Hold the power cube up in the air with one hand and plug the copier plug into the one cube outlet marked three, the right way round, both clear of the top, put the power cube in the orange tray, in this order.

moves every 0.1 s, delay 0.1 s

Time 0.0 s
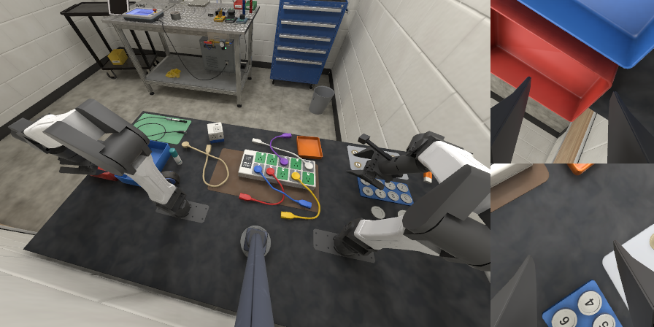C556 R605631340486587547552466578075 L369634345471592526498526404075

hold
L505498502500502501500
L512495505500504501500
L524490508500509503500
L536486511499513504500
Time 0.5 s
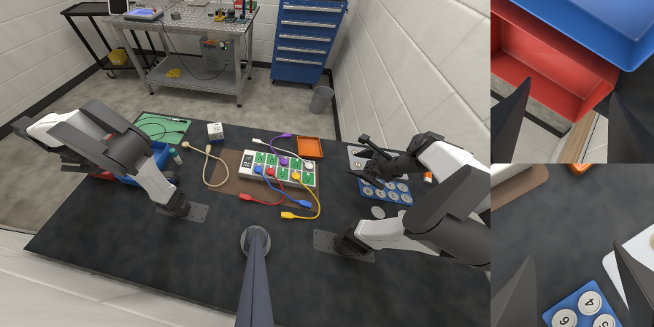C556 R605631340486587547552466578075 L373632347471592528492526404075

L546483513499517505500
L549484514499518505500
L552484514499520506500
L552485514498520506500
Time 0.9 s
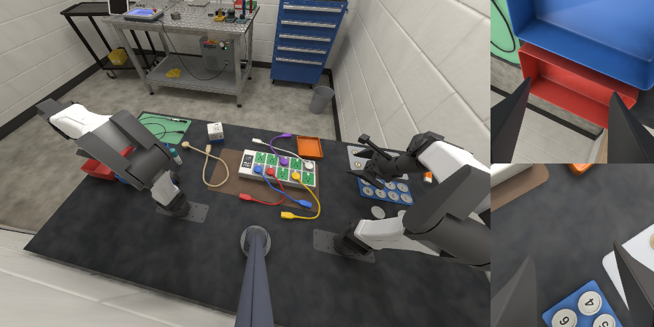C556 R605631340486587547552466578075 L391626354472590534467525409075

L553486513498520506500
L553489513498519506500
L553493513499519505500
L551496515499519505500
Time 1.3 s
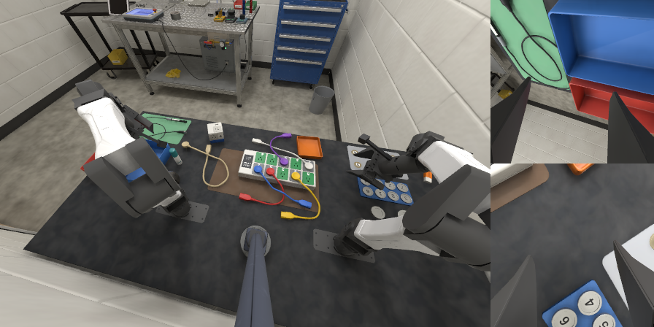C556 R605631340486587547552466578075 L411620361474587541442520421075

L550501515498519506500
L550505515498518506500
L552508515499518506500
L552511517499518507500
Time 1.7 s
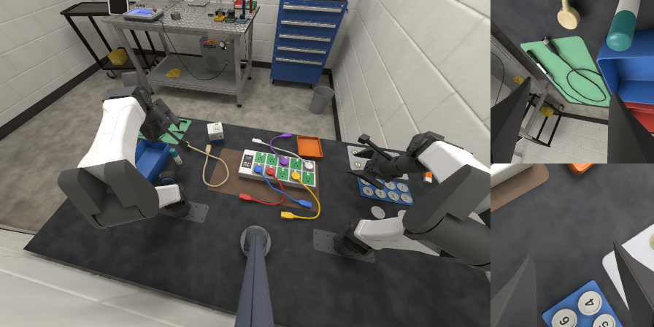C556 R605631340486587547552466578075 L432621367480586546421514440075

L551516517499518507500
L550519517499518507500
L550519515499518506500
L551519515499518506500
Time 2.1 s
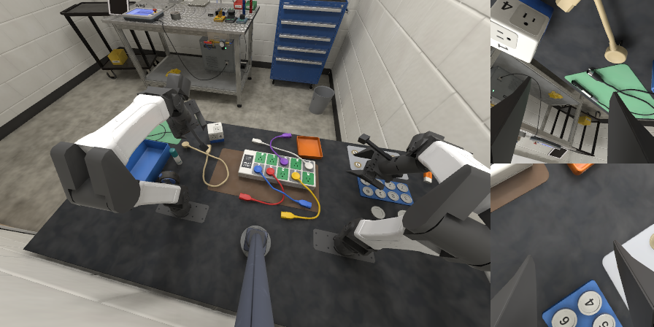C556 R605631340486587547552466578075 L451627374485585550407506463075

L544520517500515505500
L533520522501511504500
L519518523501507502500
L508514521
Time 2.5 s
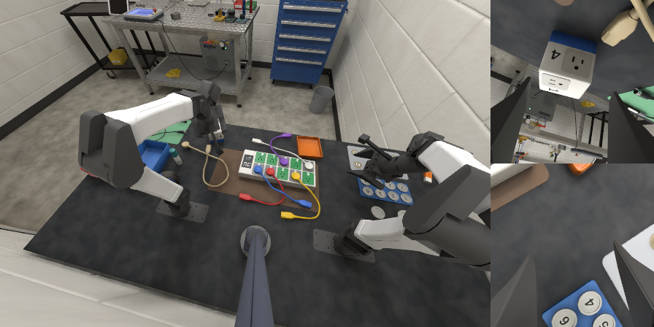C556 R605631340486587547552466578075 L464635381489585551402500479075

L503509515
hold
L501500505
hold
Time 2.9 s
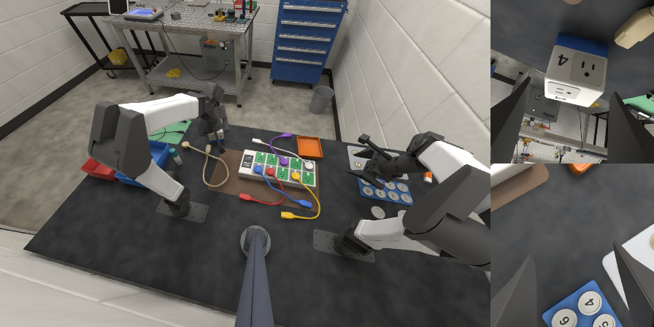C556 R605631340486587547552466578075 L465638385489585551402500480075

hold
L500500504500500501500
L499501505499500502500
L496502506498500503500
L495503505497500504500
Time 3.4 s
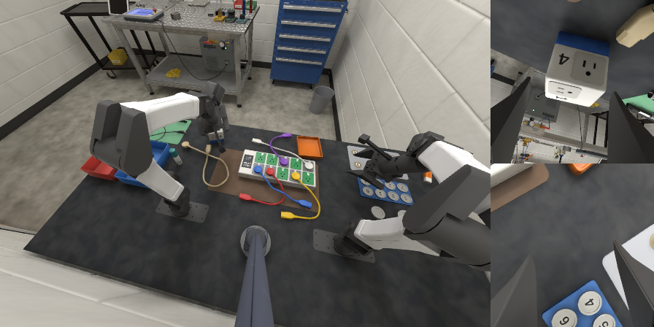C556 R605631340486587547552466578075 L465638386488585551402498479075

L495503505497500505500
L495503505497500504500
L496502504498500503500
hold
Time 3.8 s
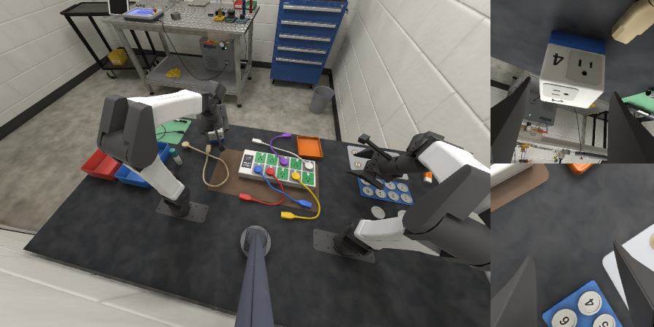C556 R605631340486587547552466578075 L463639387483586547402492480075

hold
L498501502
L498503505
L499506508
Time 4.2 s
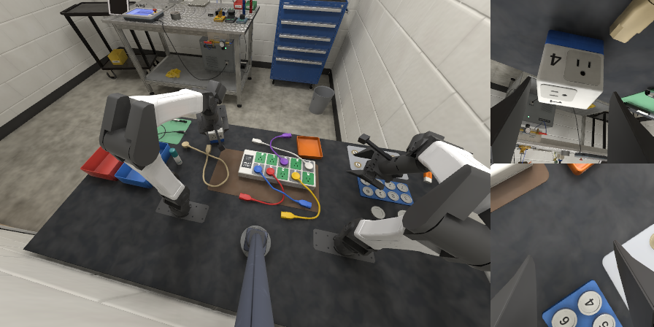C556 R605631340486587547552466578075 L463640388483587547402492480075

L499509512500500500500
L499511515500500499500
L499513518
L499514520
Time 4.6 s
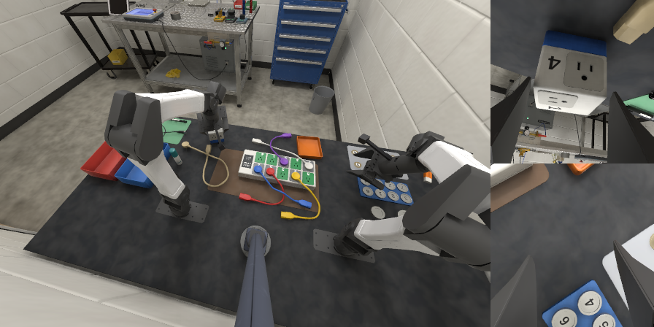C556 R605631340486587547552466578075 L462643392483587546402492480075

L499515521
L498515522
L497514520
L498511517
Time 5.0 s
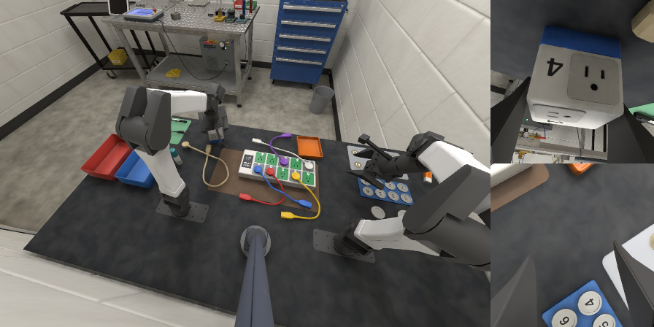C556 R605631340486587547552466578075 L461649399483587546402492480075

L499506511
L500502506501501500460
L500501503501500500460
L501501503501500499490
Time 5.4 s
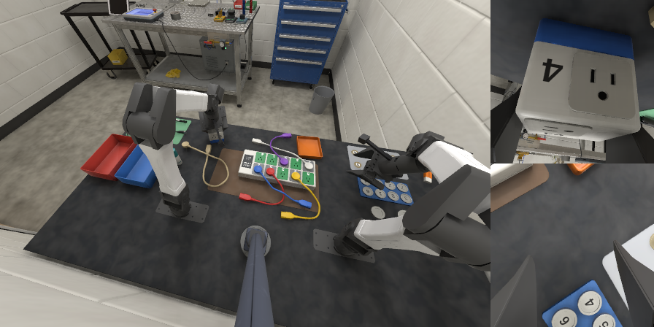C556 R605631340486587547552466578075 L461651402483587547402491480071

L500501503500500499490
L501501503501500499490
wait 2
R493497502501496497500 L501492504
R484495505501491494500 L503484504503500499500
R472492511502484489500 L514475500504498499500
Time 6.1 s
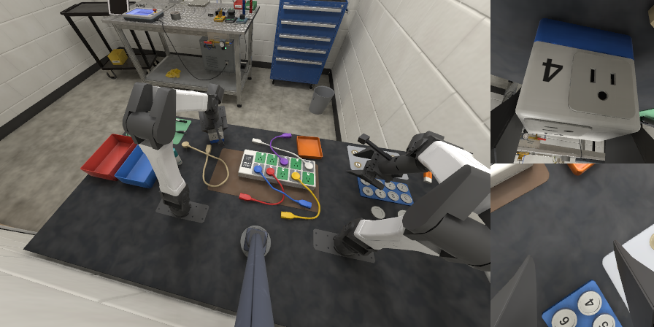C556 R603630341486587547549465580075 L461651402483587546402491480071

R463489516504479484500 L525470494506496499500
R455486518506474481500 L539474486507495499500
R452486518507473480500 L544486480506494498500
R449488517508472479500 L535500482503494499500
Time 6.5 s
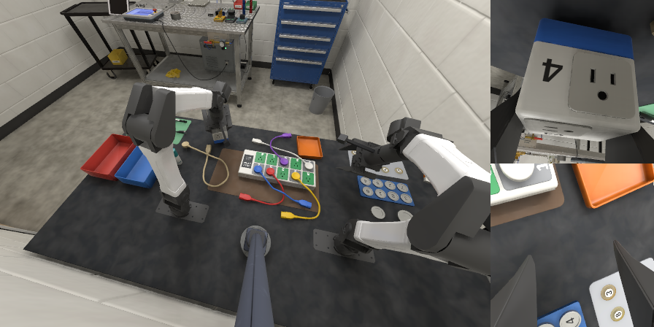C556 R587627347490587548515454588075 L470646395480586546404491475071

R447491514508473480500 L521509489502496500500
R445493512509473481500 L509513496501498500500
R444494512509473481500 L502513499501499500500
R444496512508473481500 L500507502501499500500
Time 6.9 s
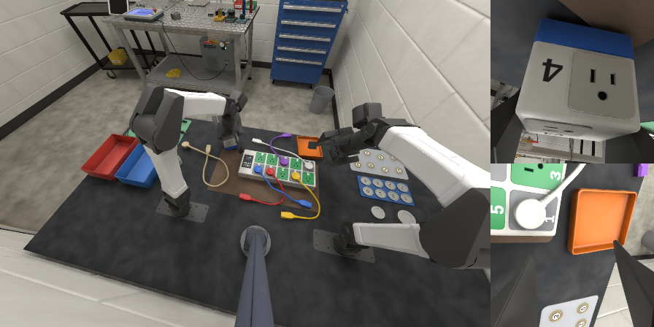C556 R566624352494584554471446579075 L478650389478587544405491471071

R444498512508473482500
R444501510509474483500
R444502506510475484500
R446504504509477485500
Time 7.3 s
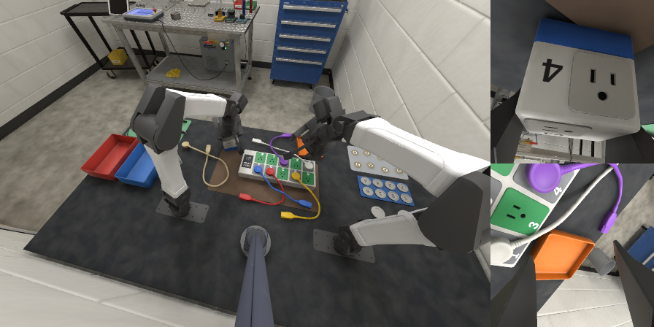C556 R544624356493579562434450556075 L478650390478587544405491471071

R449506503508479487500
R459506502507483490500
R470504501505488493500
R483501501503494496500
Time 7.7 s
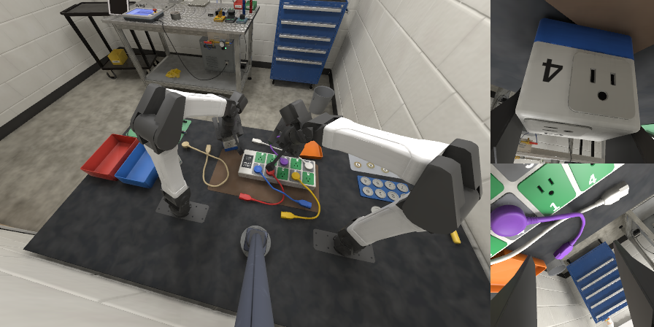C556 R526626357489574567415458532075 L478650390478587544405491471071

hold
hold
hold
L500505503501499500510
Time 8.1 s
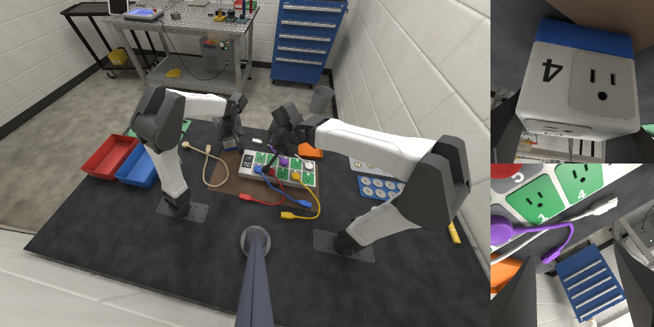C556 R523626357488573567413459529075 L478650390478587544405491471071

hold
L500502502
L502496499502499499500
L502488495
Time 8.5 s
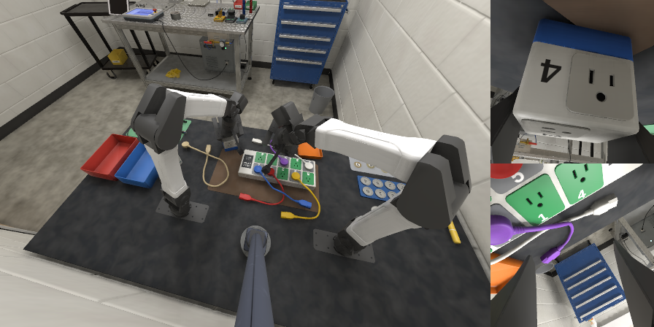C556 R523626357488573567413459529075 L478650389478587544405491471075

L504479489
R496500502501498499500 L506472485
R492501502502496498500 L506468484
R485502503503494495500 L499468485
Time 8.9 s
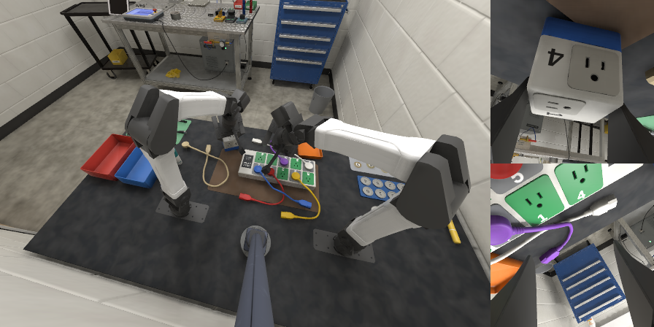C556 R522627357488573568412460527075 L480642384478587545405491471075

R477503504504491493500 L488470486500500500500
R470505506504488491500 L473475487499500500500
R468506507505486490500 L463481490498501499500
R466507507505486489500 L454490492496500499500
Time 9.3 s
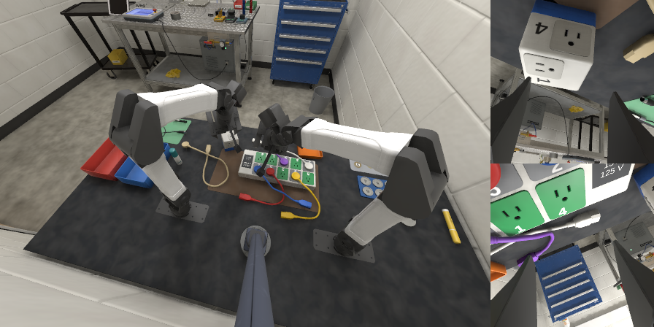C556 R512629359486571569405470511075 L471632380479587544405492471075

R466506506505485489500 L450497493495501499500
R466506507505485489500 L450502492495501499500
R466506508505485489500 L450503492496501499500
R464507507505485489500 L452506492496502499500
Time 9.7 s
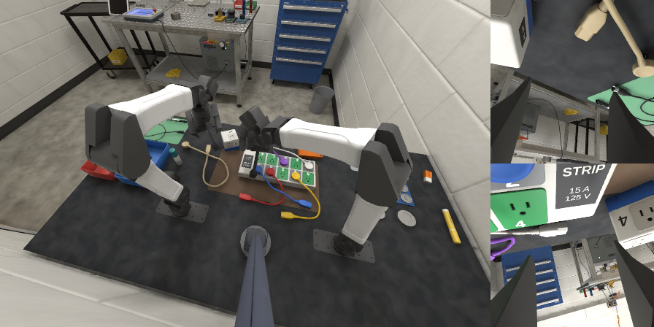C556 R499631361482569570402485490075 L452632377480590539405491472075

R465508506505485489500 L454509492496502498500
R468510509505487490500 L456513492496502498500
R474513516503491492500 L460515492
R480514521502495495500 L469515493498501499500
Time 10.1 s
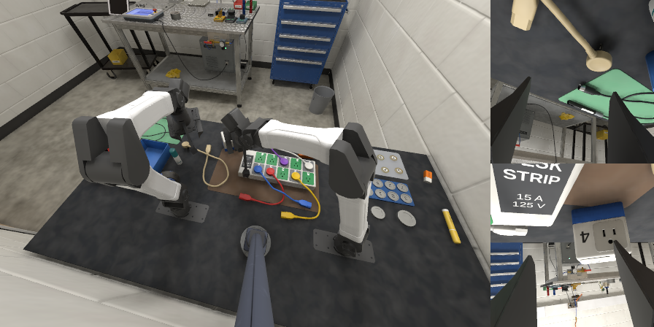C556 R487635366479567571404498473075 L434637374482592535404491473075

R485512519501497498500 L479512495498501499500
R492509513 L488507498
R497505508
hold
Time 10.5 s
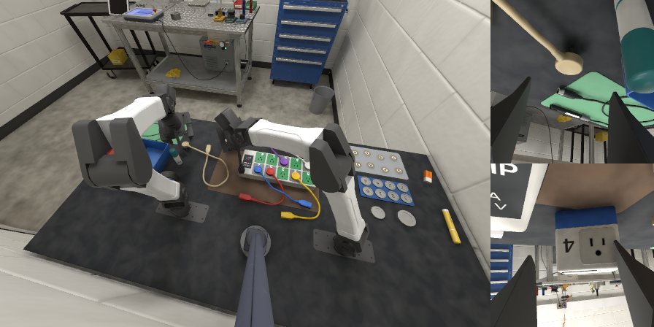C556 R483638371478567571404500471075 L428640373482592534404491474075

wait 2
R499501501500500501500
R497500501500500502500
R496500502500501503500
R496500502500502504500
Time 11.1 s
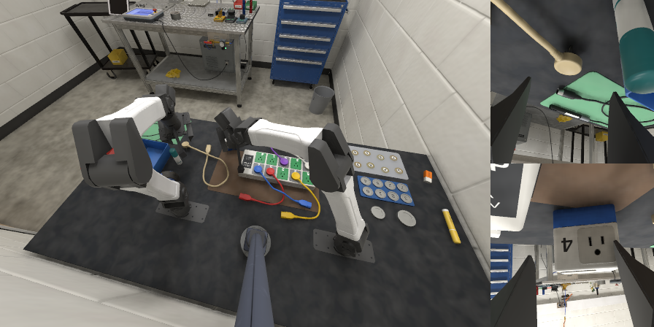C556 R482637371477566572404498470075 L428640373482592534404491474075

R495499502500502505500
R494499501500501505500
R494499501500501504500
R495499501500500503500
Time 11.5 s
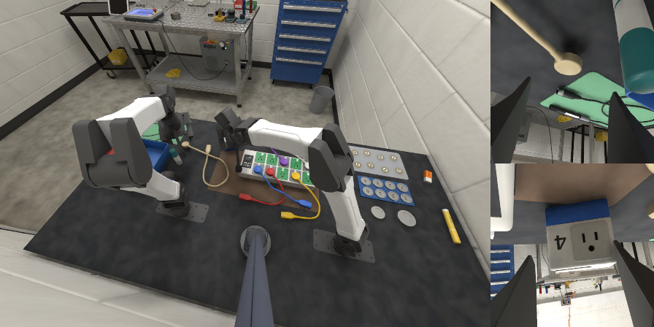C556 R480637371475564572404493473075 L428640373482592534404491474075

R496499500500500502500
R496499500
hold
hold
R496500503 L500503500498501499500
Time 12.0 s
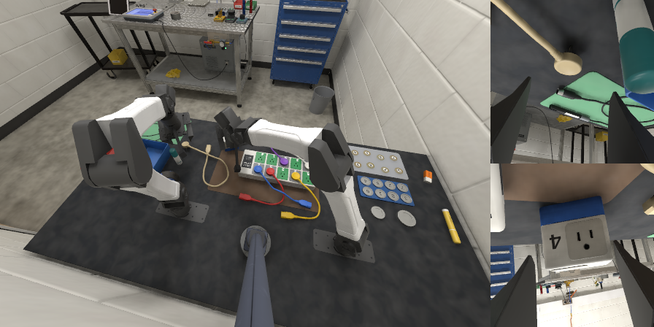C556 R480636371474564572404492473075 L428640373482592534404491474075

R496501506 L500503501497501499500
R495502508 L500502503496501499500
R496503510 L501500505495501499500
R497505512 L501501505495501499500
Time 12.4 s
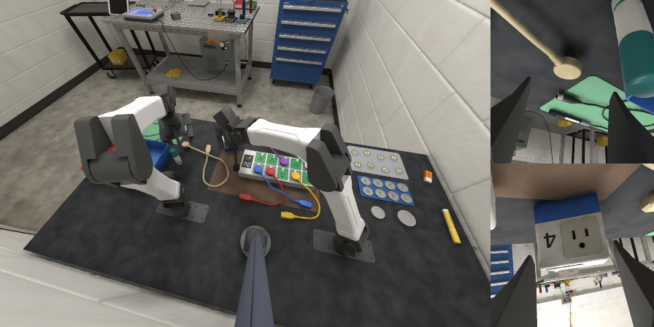C556 R478636374473563573404491473075 L429641374484594530403491476075

R498507512 L500503504495501499500
R499509513 L501505504494501499500
R500509513 L502506506494501499500
R499510514 L499510508
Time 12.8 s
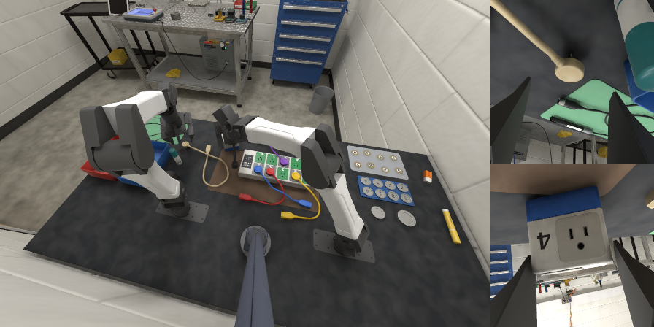C556 R477638379473563573404490473075 L429642375485596523403490477075

R497510514 L498514510
R496510514 L499517511500501499500
R496509512 L499519511
R497507510 L499519509
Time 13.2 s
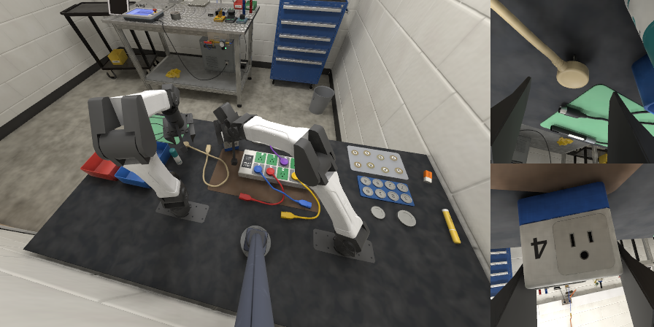C556 R476641384473563573404491473075 L428647379486597522403491478075

R498506508 L499516507500500500500
R500505505 L500510504
hold
L499503500
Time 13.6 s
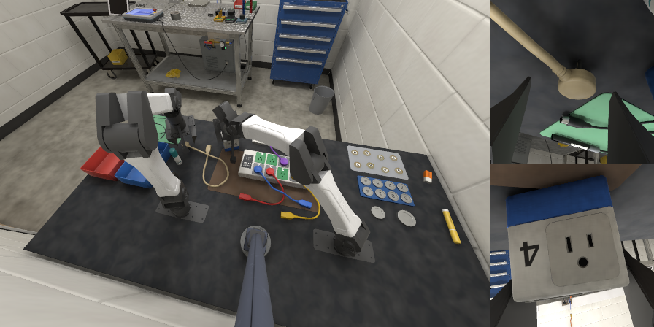C556 R475642387473563573404491473075 L428652382485596522403490478075

hold
R501504500498500499460 L500503500500500500460
R501504500498500499460 L500502500500500500460
R501504500499499499460 L499502499500500499460
R501503500499499499490 L500502499500500499460
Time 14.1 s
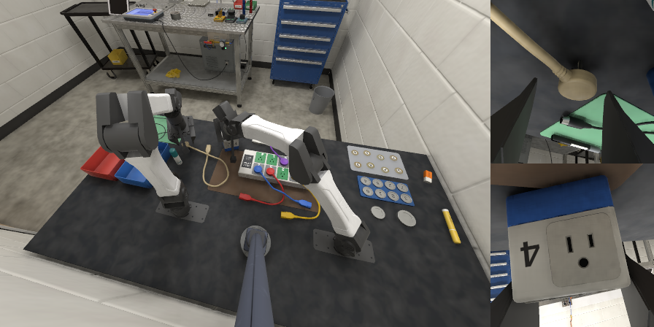C556 R475642387474563573404491473071 L428652382485596522403490478043

R501504500499500500490 L500502499500500500465
R501504500499500500490 L500502499
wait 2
R501499500500500500500 L499494499
R500494501500500501500 L500484500
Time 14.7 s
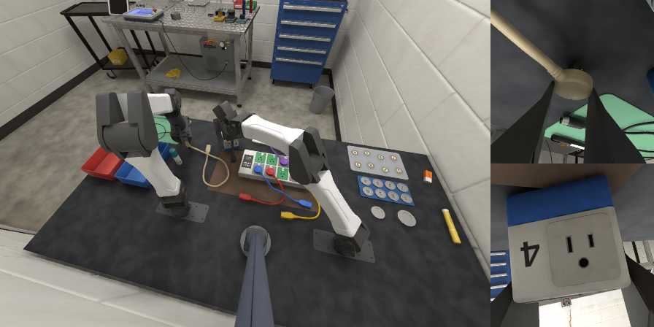C556 R475641387473563573404491473071 L428652382486596522403491478033

R500485503501501502500 L505471501499499497500
R498474503503500503500 L512461504499497494500
R504462509505498505500 L526460507499494489500
R510454510507495505500 L536463508498492486500
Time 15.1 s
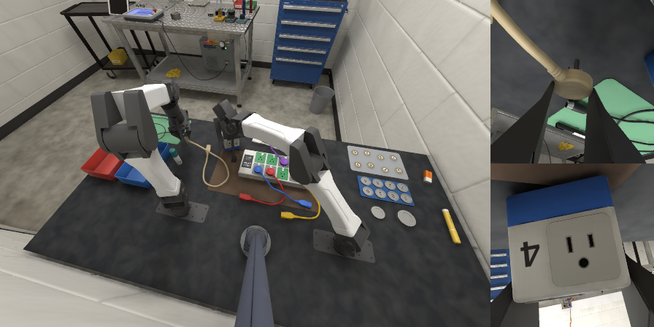C556 R476639387473564572404491472071 L433639383493598520403498474033

R522452511508493505500 L543467508496492484500
R531455511509491505500 L546469508495492483500
R537462510509490504500 L546469509495491482500
R538468509508490504500 L546469509496491482500
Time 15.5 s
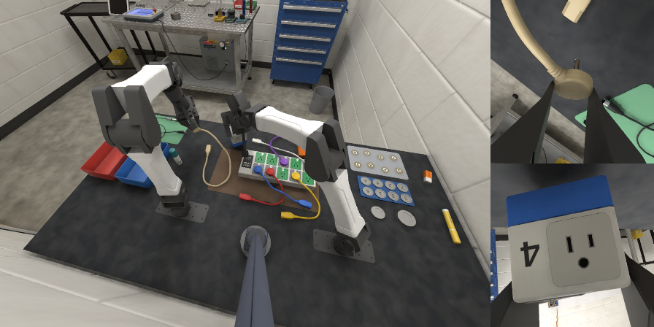C556 R489631389465562570409493460071 L449627386513598514408517463033

R537471508508490503500 L546469509496491482500
R536472507508489502500 L547468508496491482500
R535472506508489502500 L547467509496490482500
R535471506509489503500 L546467509495491481500
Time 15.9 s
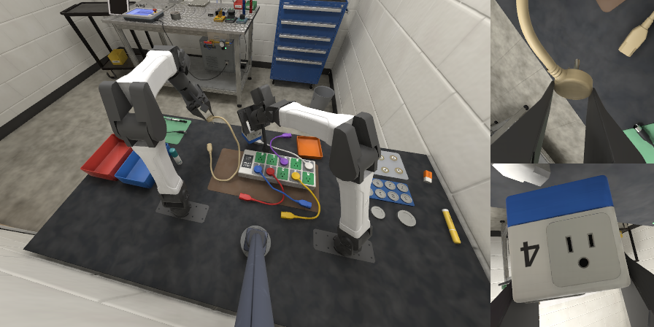C556 R505628389456560566415495447071 L467615389533594512420535452033

R535469506510489503500 L547468509494491481500
R536468506510489503500 L549470508493491482500
R536468505511489503500 L553476507491493484500
R536469503512489503500 L555482506489495485500
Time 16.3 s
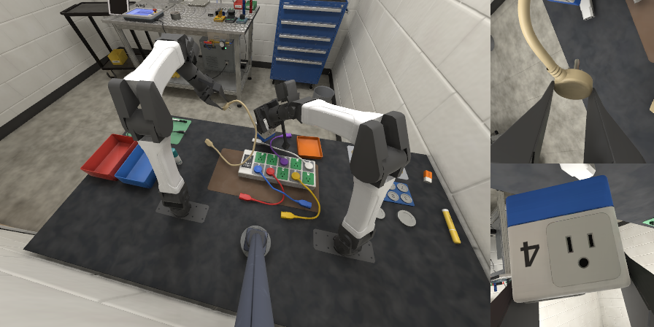C556 R521624389447557562424499436071 L485604393552585509435546440033

R535471501512488503500 L558488505487496486500
R534472499513488503500 L559492504486496488500
R535472498513488503500 L560492502486497488500
R537472496513488503500 L561491501486497488500
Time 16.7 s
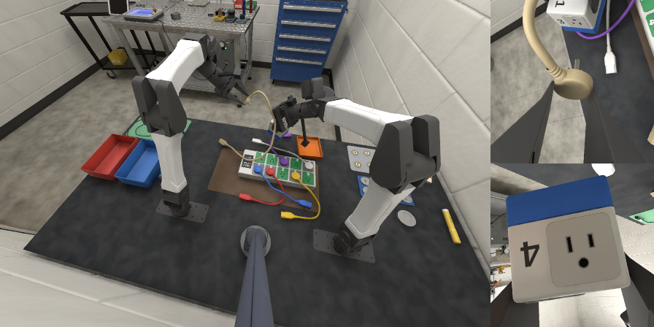C556 R536620387437552558434504425071 L507602394563577497445542428033

R537472496514488502500 L562490500486498488500
R535473495513488502500 L562490501487498488500
R531475495512489502500 L560491500486498489500
R526477496511490502500 L554492498487498489500
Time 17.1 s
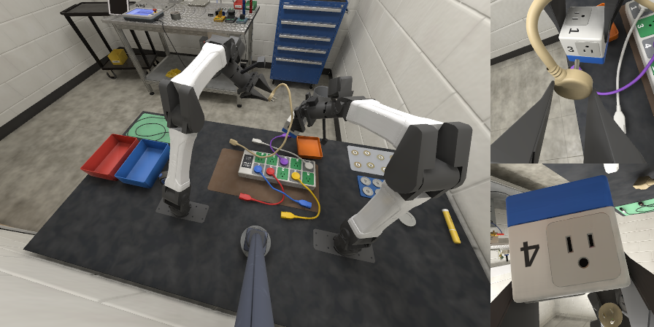C556 R551615385429545553445511417071 L529601394572567484451533419033

R519479498510492501500 L542494497490499491500
R512481499508494501500 L528494495493499493500
R505480501 L517493498497500495500
hold
